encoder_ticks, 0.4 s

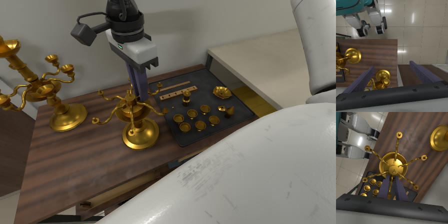R joints 119 33 -105 104 -67 86 -33, 425 -128 192, 1 0 -100, 99 16 1, 19. L joints 143 40 -123 87 -52 98 -142, 450 260 324, 0 0 -100, 0 100 0, 128. Torso joints 273. Base. Head -32 52. Camera 134 -40 476, 53 -33 -78, -53 -85 0
3406,2426,849,3234,1289,3023,1677,19,3679,2506,646,3041,1454,3160,431,128,273,0,0,2048,1684,2635

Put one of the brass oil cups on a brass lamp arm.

3430,2427,867,3216,1315,3056,1684,19,3679,2506,646,3042,1454,3160,431,128,273,0,0,2048,1685,2635
